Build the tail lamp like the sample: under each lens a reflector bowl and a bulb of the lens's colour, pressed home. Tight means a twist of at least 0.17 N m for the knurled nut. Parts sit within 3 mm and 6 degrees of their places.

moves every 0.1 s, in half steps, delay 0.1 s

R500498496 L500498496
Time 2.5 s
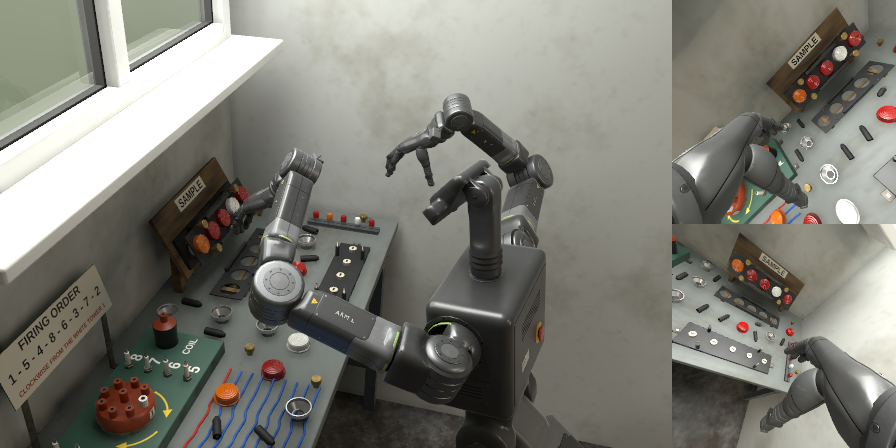C531 R556704658500600500412500547096t515488623i521606624m504606625r487607622l472604602e637704664 L467710596500600500588500453096t515512623i521394624m504394625r487393622l472396602e480691511

hold
Li501500500r500511501l500502501
R502496498 Li502500500m501500500r500542494l502524507
Li502500500m502500500r502563467l506554496
Lr503549448l507560468
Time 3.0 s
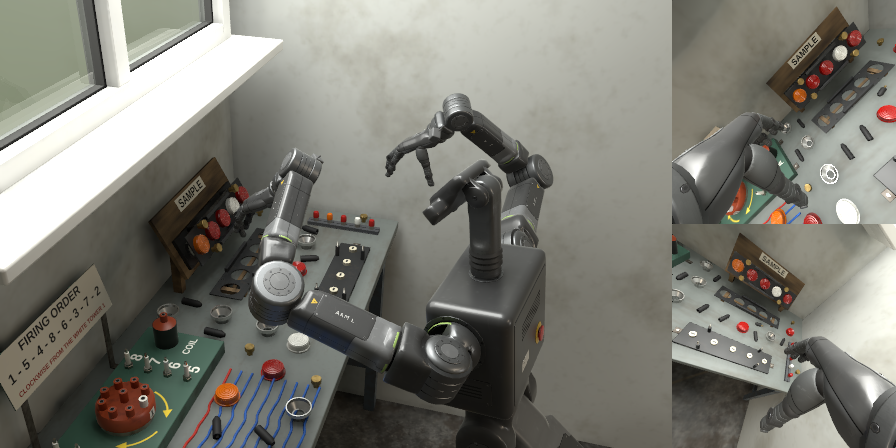C531 R556704658500600500412500547096t515488623i521606624m504606625r487607622l472604602e637704664 L467710596500600500588500453096t515512623i523395624m505394625r487425619l473412608e480691511

Ll505537455
Ll501510466
L502498498l500500486
Li500502501r500499495l500499494
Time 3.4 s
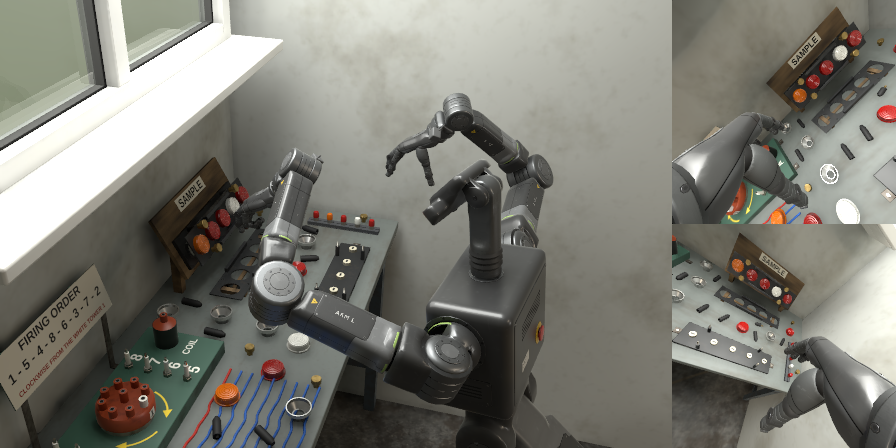C531 R556704658500600500412500547096t515488623i521606624m504606625r487607622l472604602e637704664 L467710596500600500588500453096t515512623i523394624m506394625r490460571l479462564e480691510

L500504496t500494501i500509501m500506500
L500514492500498500500t500489501i500514501m500512500
R500498496 L498536490500494500500t500488501m500512500r500500499
L498562490500492500500t500494500i501503500m500505500
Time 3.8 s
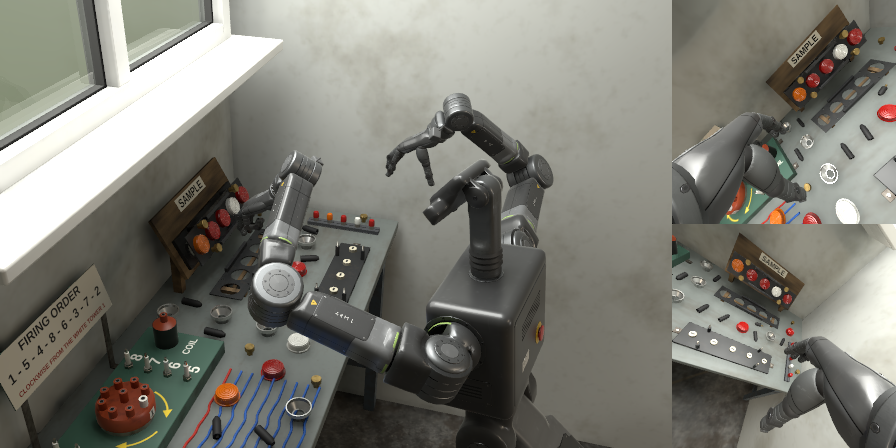C531 R556704658500600500412500547096t515488623i521606624m504606625r487607622l472604602e637704664 L467712595500600500589500454084t515504624i523407626m506403625r490459566l479461560e480692510

L498586492500490500500
L500600494502488500500t500489501i500506500m500505500r500500499l500499499
L500608494502488500500t500498500i500501500m500503500r500501500l500499500e488552494
L500610494500488500500t500491500i500502500m500504500r500500499l500500499e490552494
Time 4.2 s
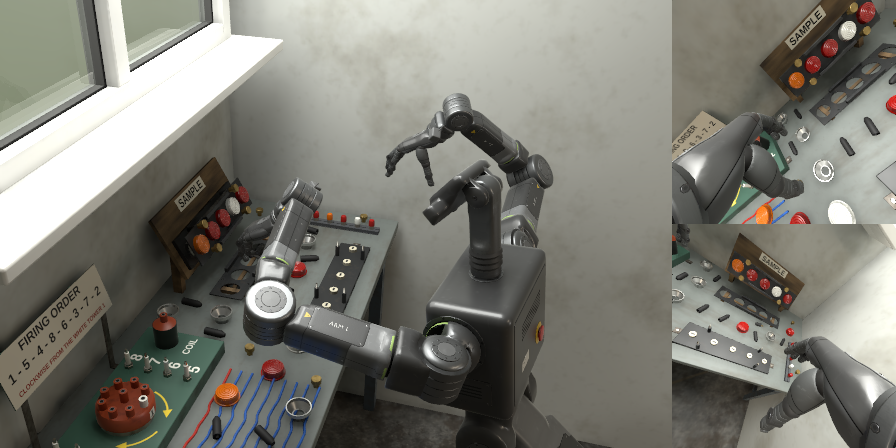C531 R556704658500600500412500547096t515488623i521606624m504606625r487607622l472604602e637704664 L467731594500600500592500461070t515495625i524411626m506408625r490460566l478461559e477701508

L500610494500488500500t500504500i500498500m501500500r500500501l501500500e494550502
L502612496500486500500t500504500
L500604498500488500500m500499500l500500501
L502592498500490500500
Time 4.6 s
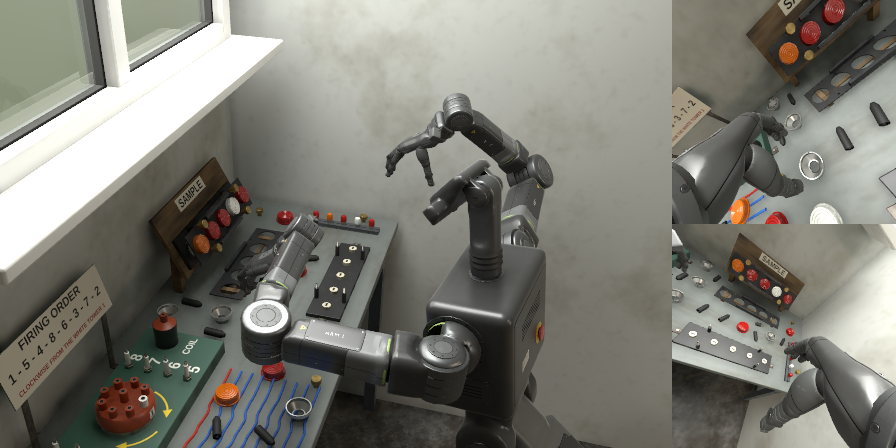C531 R556704658500600500412500547096t515488623i521606624m504606625r487607622l472604602e637704664 L467754594500600500595500469072t515497625i524410626m507409625r490460566l479461559e475712508

L502570498500492500500
L502546496
L500522498502498502500
L500508496
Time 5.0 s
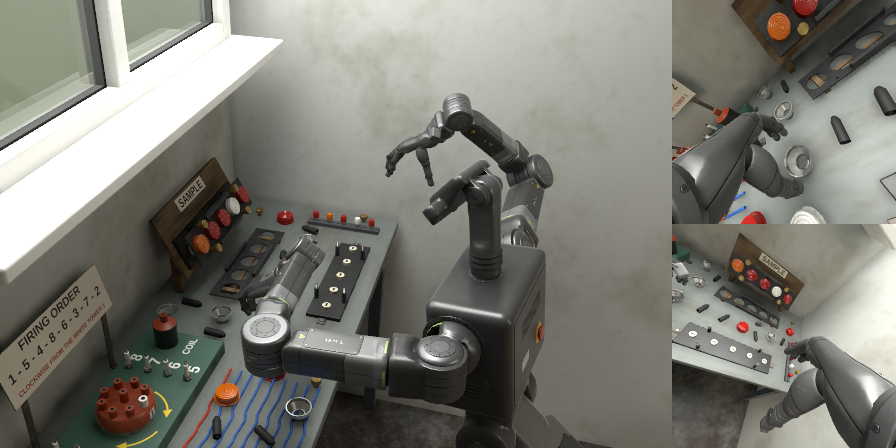C531 R556704658500600500412500547096t515488623i521606624m504606625r487607622l472604602e637704664 L467767594500600500596500474073t515498625i524409626m506409625r490460567l478461560e475721509

hold
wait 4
L500494498
hold
hold
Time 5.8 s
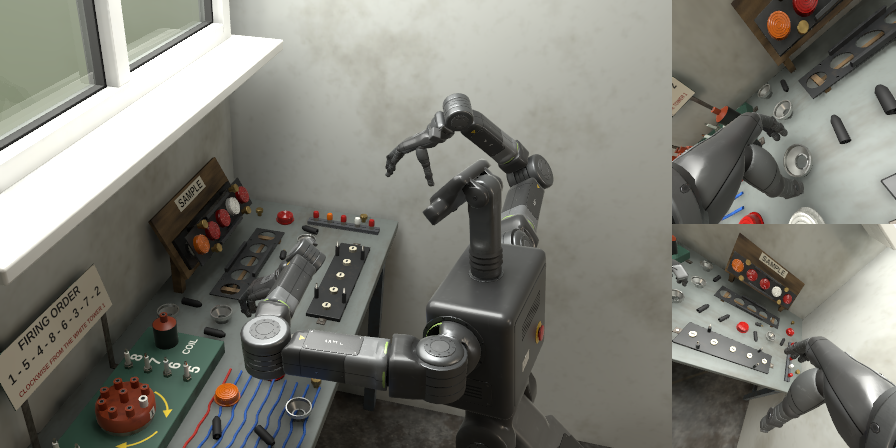C531 R556704658500600500412500547096t515488623i521606624m504606625r487607622l472604602e637704664 L467767594499600501597501474073t515498625i524409626m506409625r490460567l478461560e475721508

L502498496
hold
Lt500501500i500499500m500501500
L500504498t500497500i500504500m500505500e500496504
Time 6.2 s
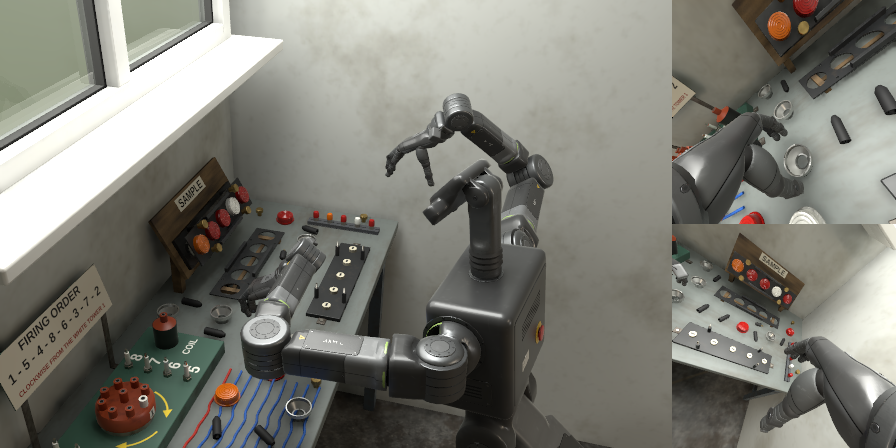C531 R556704658500600500412500547096t515488623i521606624m504606625r487607622l472604602e637704664 L467767593499600501596501474073t515498625i524409626m506409625r490460567l478461560e475721508

L500516498i500503500
L502526498500500498500i500503500m500505500
L502532498t500497500i500504500m500505500
L500526498t500497500m500505500
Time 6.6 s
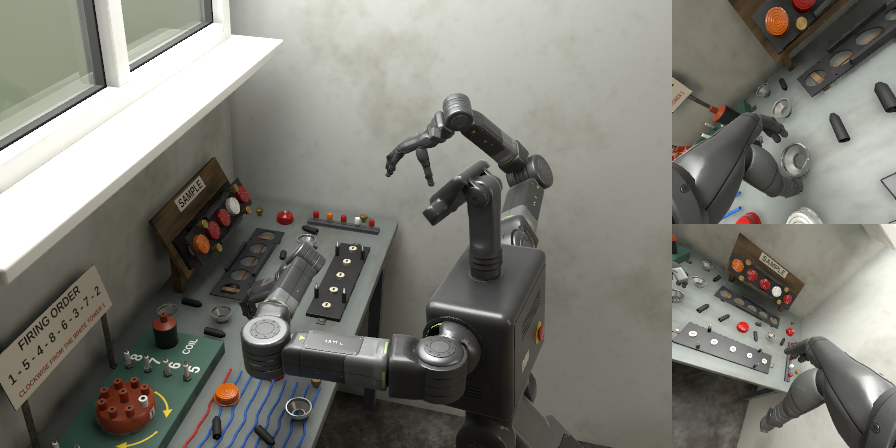C531 R556704658500600500412500547096t515488623i521606624m504606625r487607622l472604602e636704664 L467770594500600500597500474067t515495625i524412626m506414625r490460567l478461560e475722508

L502518498t500497500i500504500m500505500
Lt500497500i500504500m500505500
Lt500496500i500504500m500505500
L500498498i500504500m500505500
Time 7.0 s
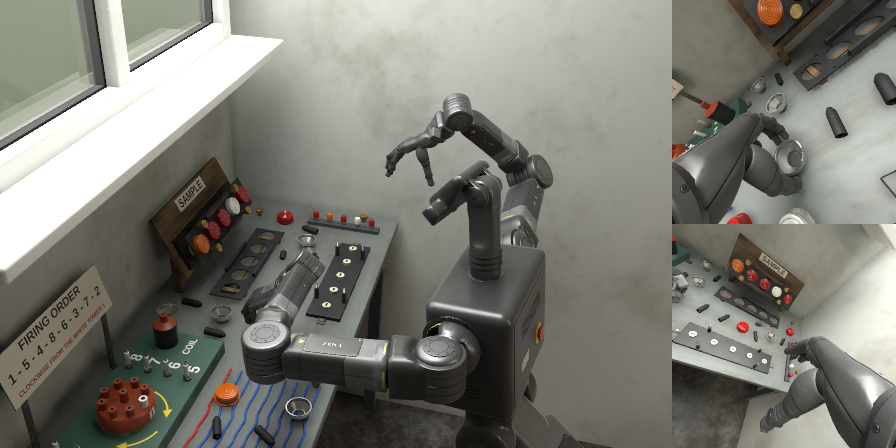C531 R556704658500600500412500547096t515488623i521606624m504606625r487607622l472604602e636704664 L467775593500600500597500474058t515492625i524417626m506420625r490460567l478461560e475725508

Lt500496500i500505500m500505500
Lt500501500i500505500m501500500
Li500506500m500499500
Lt500499500i500501500m500502500
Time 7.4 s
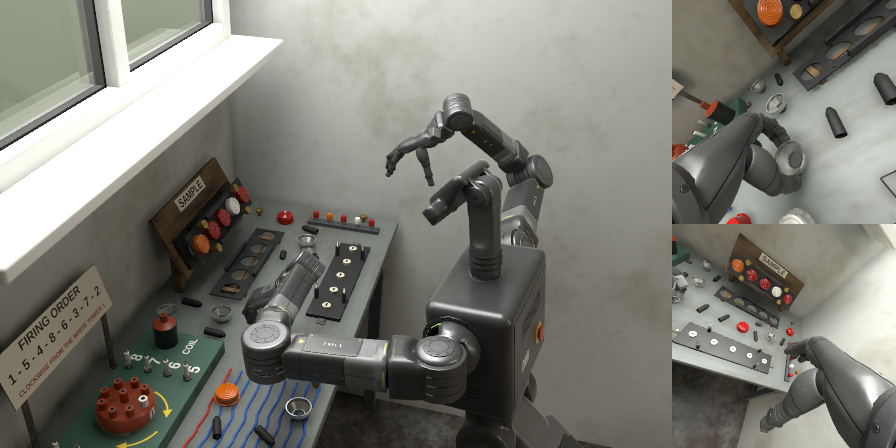C531 R556704658500600500412500547096t515488623i521606624m504606625r487607622l472604602e636704664 L467775594500600500597500474052t515491625i524423626m506424626r490460567l478461560e475725508

Lt500490499i500503499m500505499r500500498l501500499
Lt501483499i499505499m500508498r500500497l501500497
Lt501481498i499508499m500509498
Lm500509497r500500497l501500497
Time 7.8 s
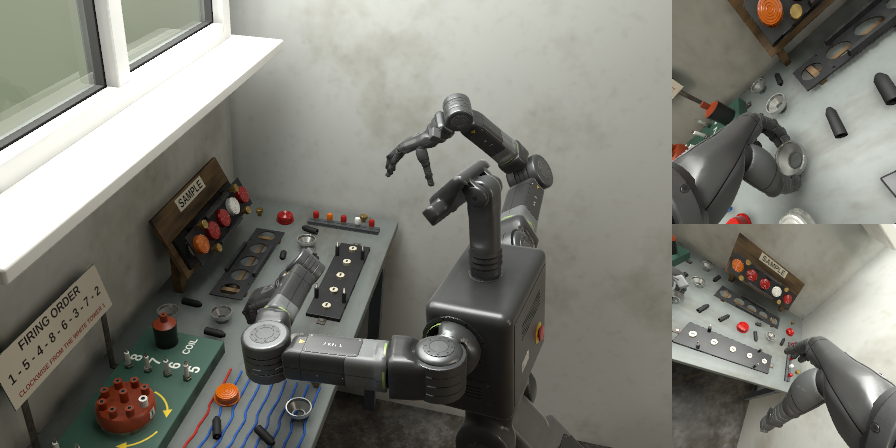C531 R556704658500600500412500547096t515488623i521606624m504606625r487607622l472604602e636704664 L467775594500600500597500474050t515489624i524424625m506425625r490460565l479461559e475725508

L500494496t501481497i499510498m500511497r500500497
L502482498r500500497l500500498
L508468502r500500497l500500498
L528454515500504500500
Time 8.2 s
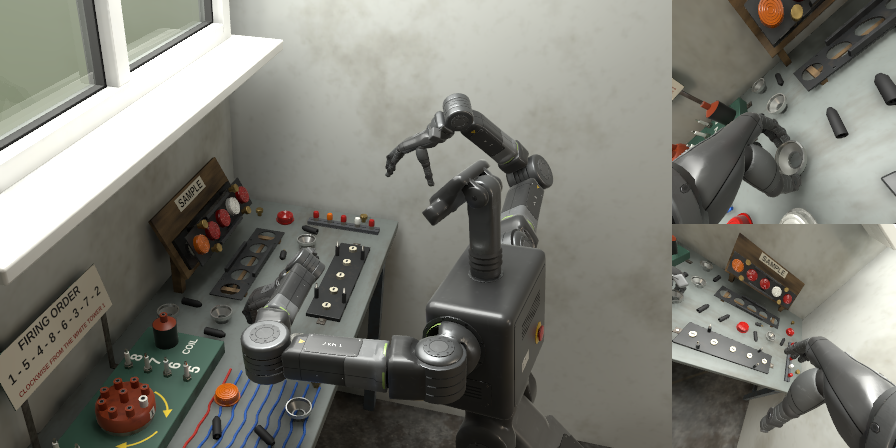C531 R556704658500600500412500547096t515488623i521606624m504606625r487607622l472604602e636704664 L467774593500600500597500474049t516489624i524425625m507425625r491460561l479461555e475724508

L551448528500508500500r500500497l500499498e509468538
L575456546500510502500
L592472555500510502500
L602488561500510500500r499499499l500499498
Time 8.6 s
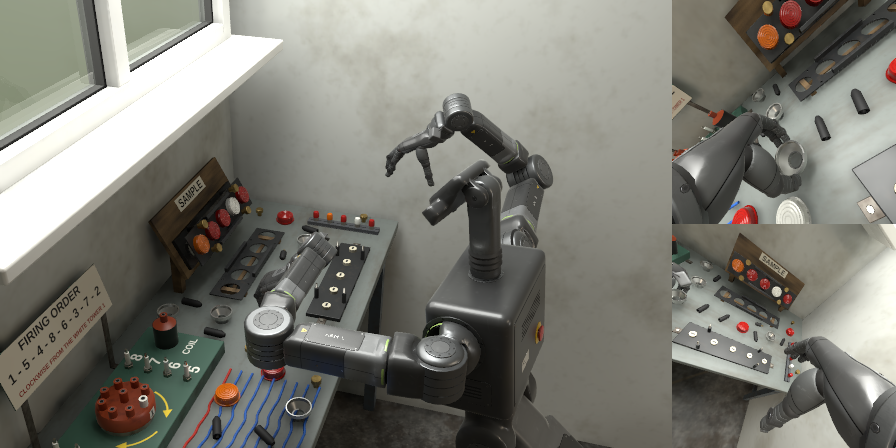C531 R556704658500600500412500547096t515488623i521606624m504606625r487607622l472604602e636704664 L476765599500600500595500470049t516489624i524425625m507426625r491460558l479460553e477719515

L600494561500510500500e540496581
L592498557500508498500e542494577
L581500548500508500500r500499499l500499499e540484565
L551510528e525484539
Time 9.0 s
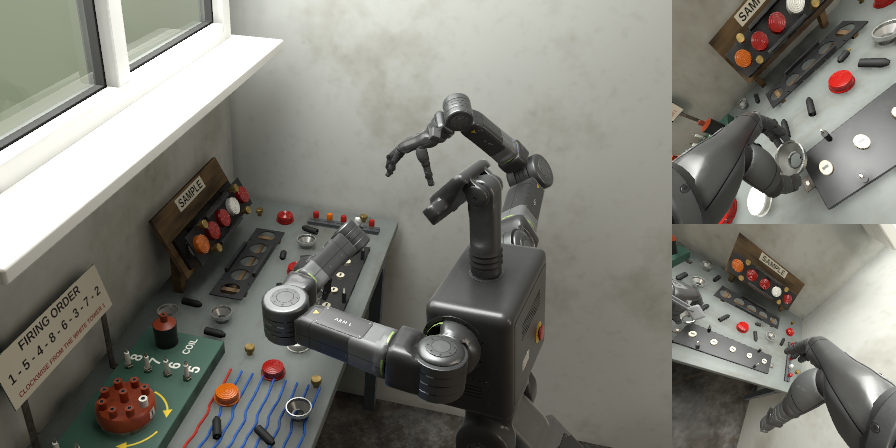C531 R556704658500600500412500547096t515488623i521606624m504606625r487607622l472604602e637704664 L496763612500600500593500463049t516489624i524425625m507426625r490459557l478459551e484718531

L524514511e512486516
Lr500498499
hold
L500498498
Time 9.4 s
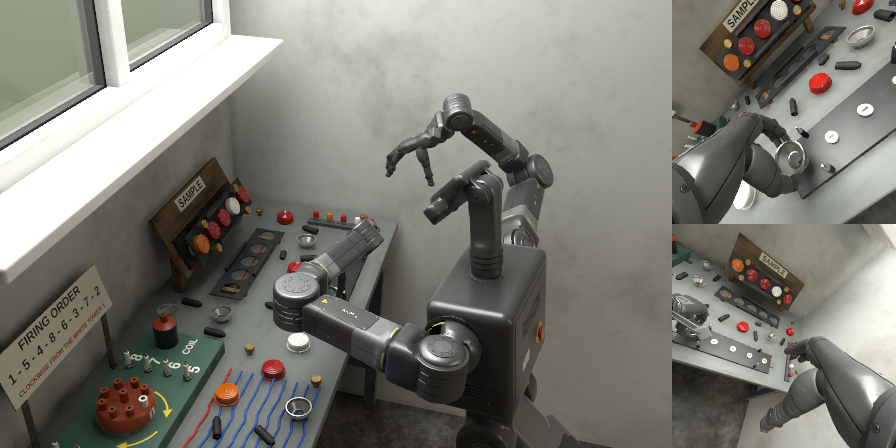C531 R556704658500600500412500547096t515488623i521606624m504606625r487607622l472604602e636704664 L503766616499600500592500462049t516489624i524425625m507426625r490458556l478458551e488716536

hold
hold
hold
L500506496
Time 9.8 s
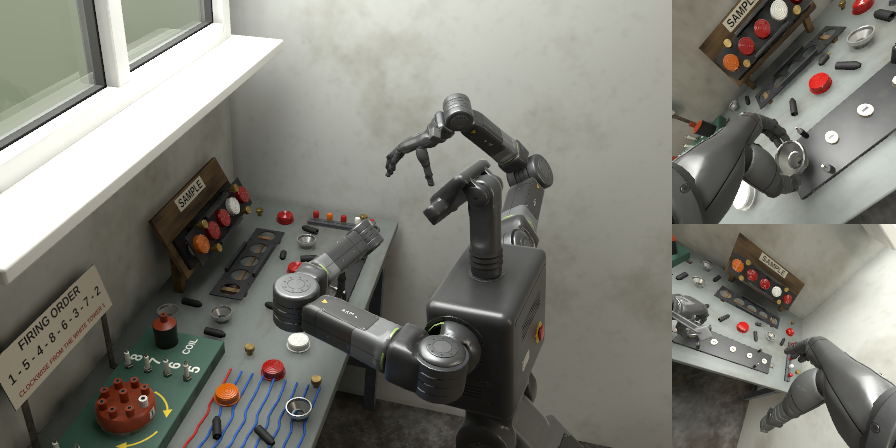C531 R556704658500600500412500547096t515488623i521606624m504606625r487607622l472604602e636704664 L502766616500600500592500462049t516489624i524425625m507426625r490457556l478458550e488716536

L500516496
L500522498
L500522498
L500520498
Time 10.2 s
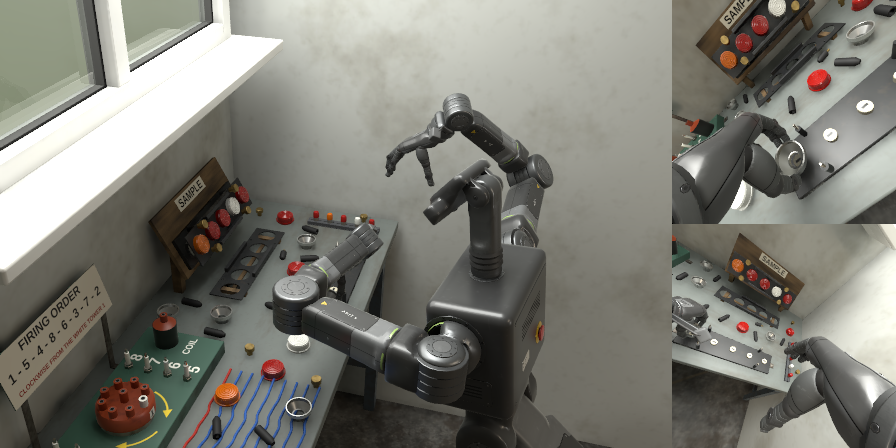C531 R556704658500600500412500547096t515488623i521606624m504606625r487607622l472604602e636704664 L502769616500600500592500462049t516489624i524425625m507426625r490457556l478458550e488718536

L500516498
L500508498
hold
hold
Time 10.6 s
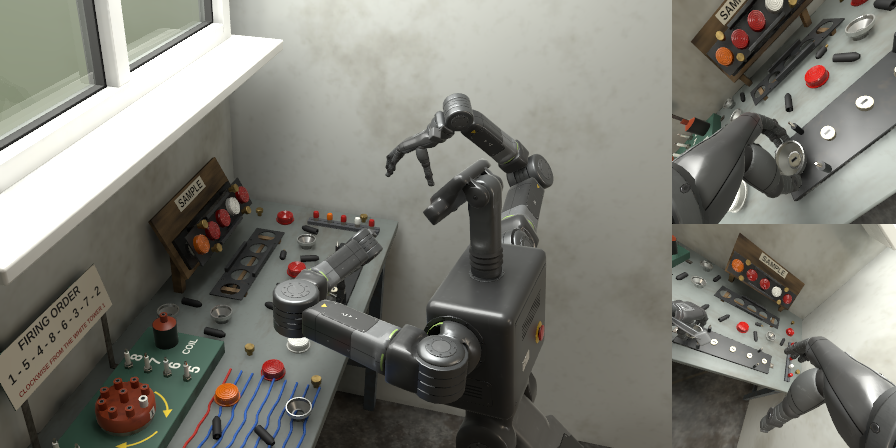C531 R556704658500600500412500547096t515488623i521606624m504606625r487607622l472604602e636704664 L502772616500600500592500461049t516489624i524425625m507426625r490457556l478458550e488720536

hold
Rr500499500
Ri501500500m501500500r500480501l501492504
Ri502500500m502500500r501448487l503463506
Ri502500500r502438457l507439486
Rr502460448l506448460
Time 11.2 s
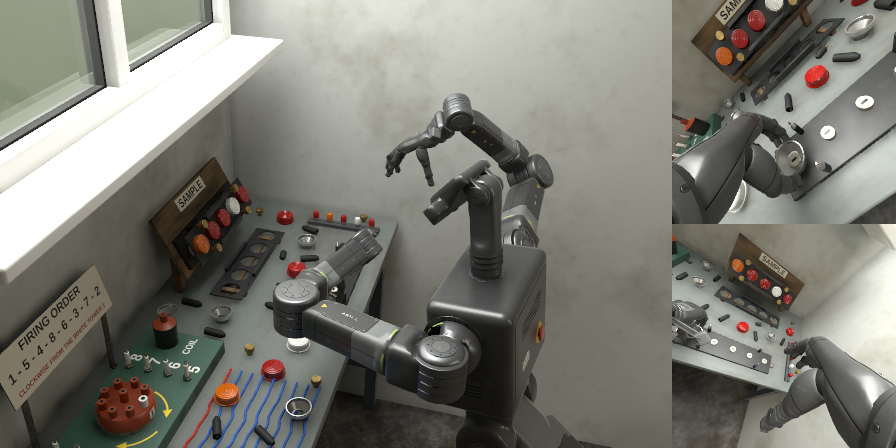C531 R556704658500600500412500547096t515488623i522605624m505606625r488580621l473590608e636704664 L502772616500600500592500461049t516489624i524425625m507426625r490457556l478458550e488720536

Rr502488463l504475456
Rr501499488l500497472
Rr500500498l500500492
Rt500502501i500494501m500497500r500500497l500501496 Lt500486499i500506499m499507498
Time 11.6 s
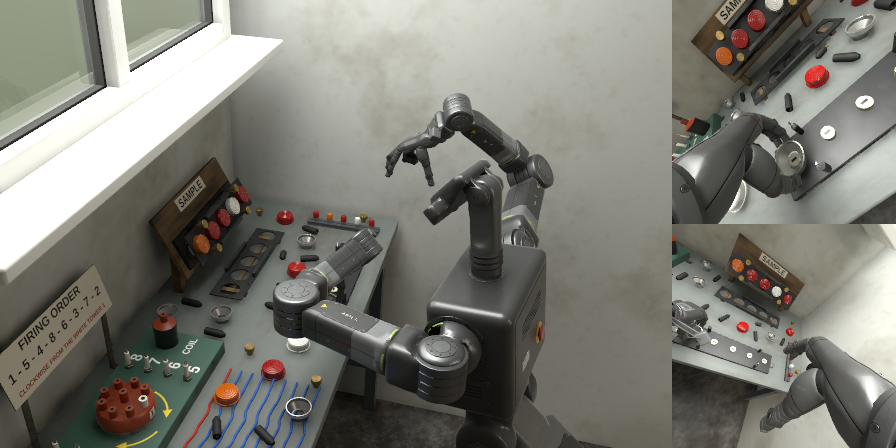C531 R556704658500600500412500547096t515488623i523606624m506606625r490540569l479538564e636704664 L502772616500600500592500461049t516489624i524425625m507426625r490457556l478458550e488720536

Rt500508501i500489501m500492500 L500500496t500495500i500502500m500502500
Rt500511501i500488501m500488500 L500498496t500501500i500499500m500499500
Rt500507501i501495500m500489500 Lt500501500i500499500
R500498496t500505500i501497500m500495500 L502496498t500502500i500498500m500498500
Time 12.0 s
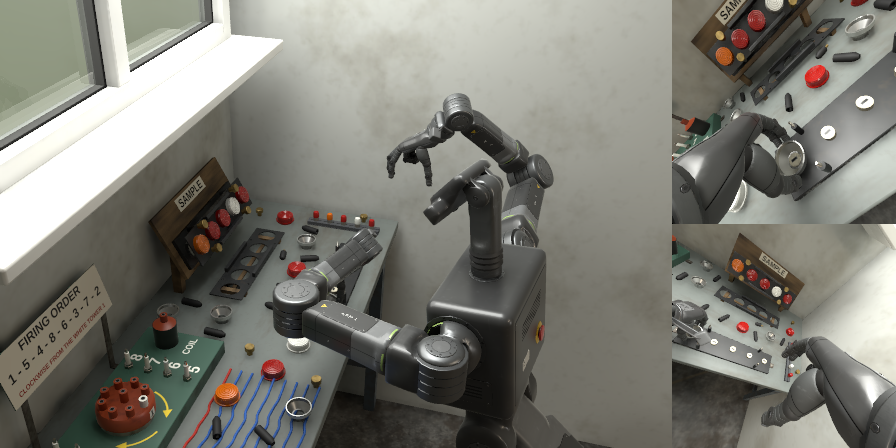C531 R556704658500600500412500547086t515496624i523595626m506598625r490540567l478539560e636704664 L502772616500600500592500461051t516491624i524424625m506425625r490457556l478458550e488720536

R492502492t500505501i500499500 L502486498t500502500i500498500m500498500
R480510487t500522500i499490500m500492499r500500498l501500498 L502472498t500505500i500493500m500493500r500501501l500501501
R461524481500498500500t500502500i500499500m501498500r500500499l501500500 L498448494500502500500t500509500i500488500m500486500r500501502l501503503
R443536472500496500500t500512499i500493500m500492499r500501499l500500499 L496428490t500506500i500489500r500502506l500501504e496458494
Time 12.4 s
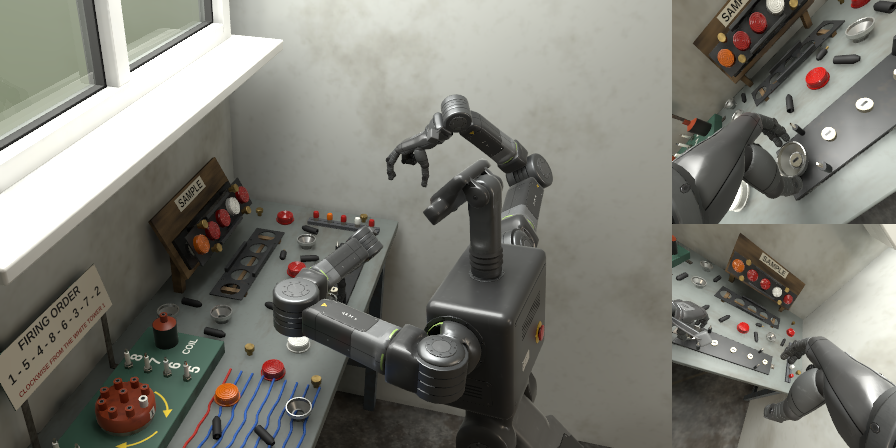C531 R555705657500600500412500547069t515506625i523590626m506591625r490540566l479539559e636704664 L502770616500600500592500462058t516494624i524420625m506421625r490457556l478458551e488719536

R427546464500494500500t500491499i500504499m500503500r500500501l500500501 L491410480500502500500t500501500r500501504l501502504e491448482
R415552459 L483404463500504500500i500497500l500501505e483446467
R411554457502496502500i500505500 L474414443m500499500r500502503e474456447
R411556457502494502500 L464434423r500502503l500499503e466454425
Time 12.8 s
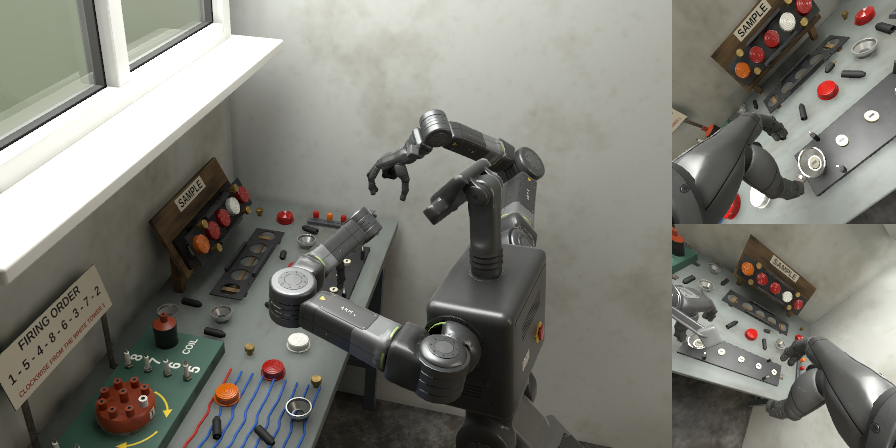C531 R541714651501600500410501544068t515506625i523589625m506590625r490540566l479539559e629699665 L501753613500600500591500460074t516498624i524409625m506409625r490459561l479461556e485709532

R413554457500494502500 L457458411500502498500r500501503l501500502e465456409
R413556459500496500500 L453478403500504498500r500500502e465474399
R411554459500496502500 L453492401e467496393
R411556459500494502500 L451496399500504500500r500499501
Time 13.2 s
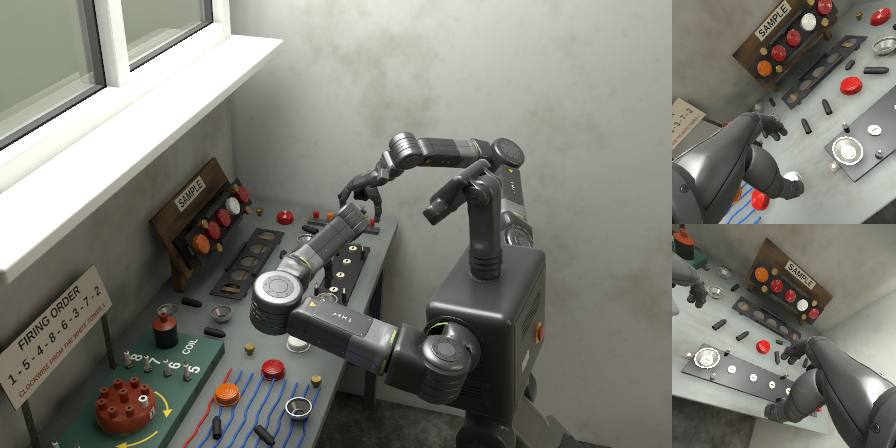C531 R523726643501600500409501541073t515503624i523591625m506591625r490540566l479539559e614694666 L492744596500600500591500458074t515498624i524409625m506409625r490461564l479461559e478702514

R411556459 L451498399r500499501
R413556459500496500500 L453498399498502500500
R411554459500496502500 L453498399498502500500
R411552459500494502500e407500479 L453498401500504500500e506512380
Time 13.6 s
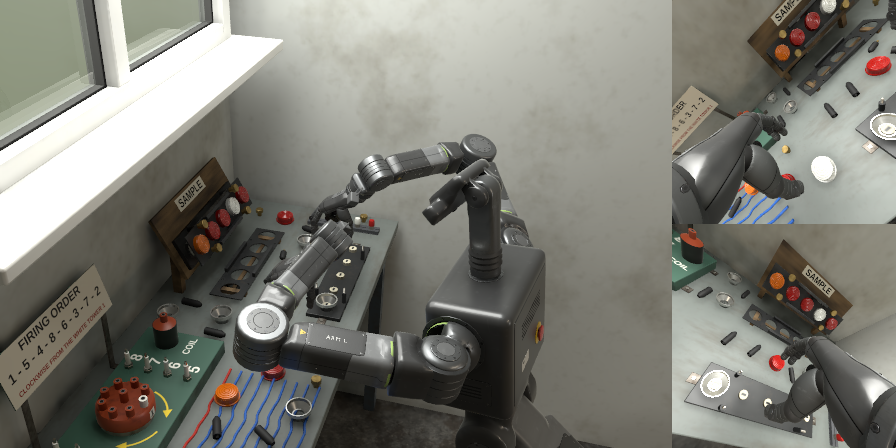C531 R504738635501600500407501538073t515503624i523591625m506591625r490540566l479539559e596692665 L482744576500600500590500456074t515498624i524409625m506409625r490460566l479461559e474704491

R411550459 L451498399500504500500
R409548457502496502500 L453498401
R407546457502496502500 L457498409500502500500
R407542459500494502500 L464498423500502500500
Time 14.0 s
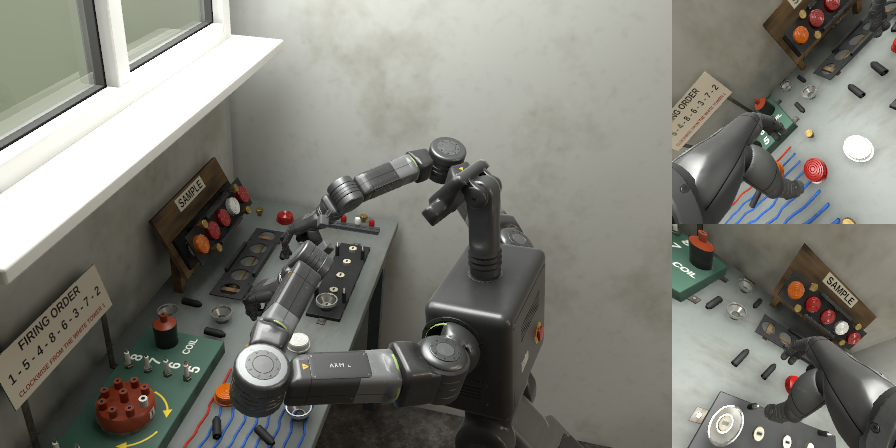C531 R486749627500600500406500535073t515503624i523591625m506591625r490540566l479539559e577693660 L472744555500600500589500454074t515498624i524409625m506409625r490460566l479461559e477707467

R405534459500494502500 L474498445498502500500
R403528459 L485498468
R399520457500496502500 L494498486
R399512457500496502500
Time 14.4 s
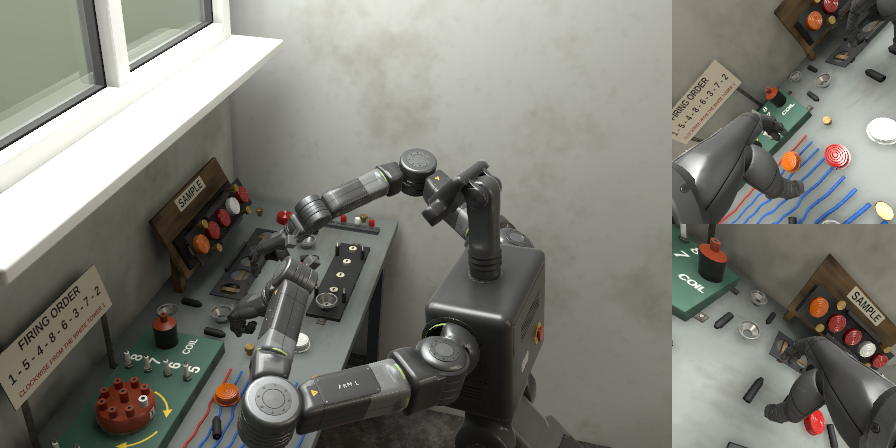C531 R466757618500600500405500531073t515503624i523591625m506591625r490540566l479539559e558698650 L466744543500600500588500453074t515498624i524409625m506409625r490460566l479461559e482710453

R399506457500494502500
R403508459
R417522464500496502500
R435534470500496502500
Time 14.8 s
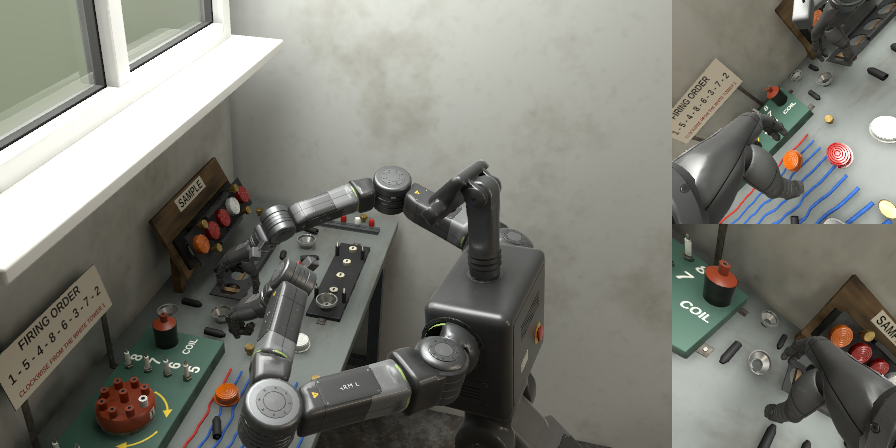C531 R445760609501600500404501528073t515503624i523591625m506591625r490540566l479539559e542703635 L466744542500600500588500453074t515498624i524409625m506409625r490460566l479461559e482710453

R464534487
R486526498
R500512504
hold
